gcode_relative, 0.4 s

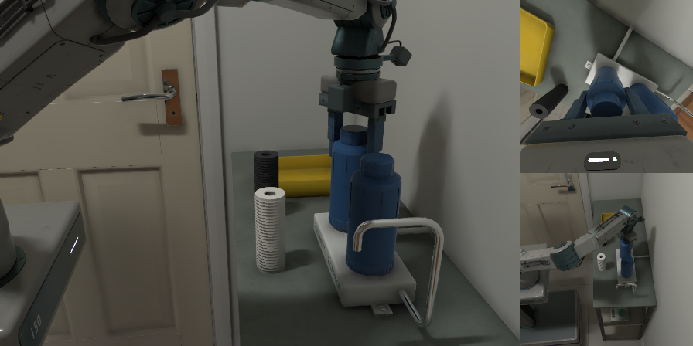R 625 92 1018, 0 0 -100, 48 -88 0, 65. Base. Camera 393 -563 1260, 12 92 -37, 99 -13 -2

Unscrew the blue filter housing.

G91 G1 X0.9 Y0.0 Z0.2 A-0.1 B0.3 C0.2 S86.4
